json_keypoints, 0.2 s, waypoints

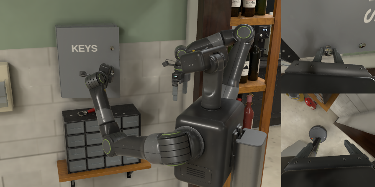R 310 -323 1389, 0 0 -100, 0 -100 0, 110. L 625 -185 1494, 25 -97 -8, -23 -14 96, 34. Camera -298 1191 1962, 45 -83 -33, -88 -48 0
{"right": {"points": [309.8, -323.0, 1509.3, 309.7, -257.6, 1389.5, 309.8, -387.6, 1389.1]}, "left": {"points": [594.8, -69.4, 1503.1, 618.5, -188.9, 1520.0, 631.0, -181.6, 1468.1]}}

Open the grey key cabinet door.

{"right": {"points": [309.6, -322.0, 1509.5, 309.6, -256.8, 1389.6, 309.6, -386.8, 1389.4]}, "left": {"points": [580.8, -22.6, 1497.8, 607.2, -139.9, 1504.5, 612.2, -138.1, 1484.9]}}
